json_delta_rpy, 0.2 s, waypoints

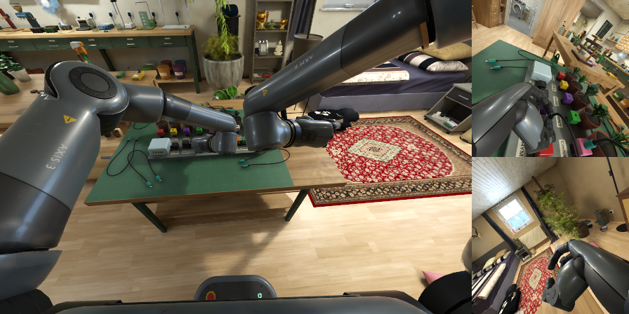R 500 -245 264, 83 -43 -35, -47 -88 -1, 5, tips 17 31 107, 25 62 109, 6 44 75, -13 40 66. L 674 134 66, 87 5 -48, 19 -95 24, 0, tips 15 -36 106, 25 -55 109, 6 -45 63, -14 -43 57. Base. Head -1 47. Camera 126 -3 528, 68 -2 -73, -3 -100 0

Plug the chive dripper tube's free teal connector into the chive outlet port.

{"right": {"position": {"x": 2.2, "y": 1.0, "z": -0.1}, "rotation": {"roll": -0.1, "pitch": 0.1, "yaw": 0.0}, "thumb": {"thumb_x": -0.5, "thumb_y": -0.4, "thumb_z": 0.0}, "index": {"index_x": 0.0, "index_y": 0.1, "index_z": 0.0}, "middle": {"middle_x": 0.0, "middle_y": 0.0, "middle_z": 0.1}, "ring": {"ring_x": -0.1, "ring_y": 0.0, "ring_z": 0.1}}, "left": {"position": {"x": -1.4, "y": 0.5, "z": -4.7}, "rotation": {"roll": 0.0, "pitch": 0.3, "yaw": 0.0}, "thumb": {"thumb_x": 4.0, "thumb_y": -14.5, "thumb_z": -7.5}, "index": {"index_x": -0.5, "index_y": 14.0, "index_z": -10.0}, "middle": {"middle_x": 0.0, "middle_y": 0.0, "middle_z": -0.1}, "ring": {"ring_x": 0.1, "ring_y": -0.1, "ring_z": 0.0}}}
